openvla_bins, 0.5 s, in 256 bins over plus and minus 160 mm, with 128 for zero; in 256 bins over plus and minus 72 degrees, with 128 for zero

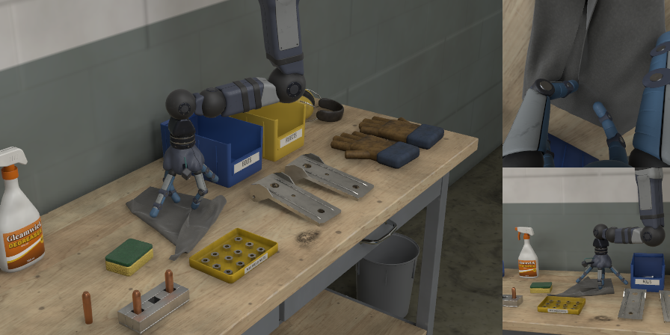R -161 81 2017, 1 91 42, -80 -25 54, 39, tips 0 -28 147, 113 0 130, 0 28 147, -115 0 129. Base. Camera 1848, -1 -90 -43

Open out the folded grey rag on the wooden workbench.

128 128 128 128 128 128 48 128 133 128 128 128 128 128 124 128 128 128 128 128 128 128
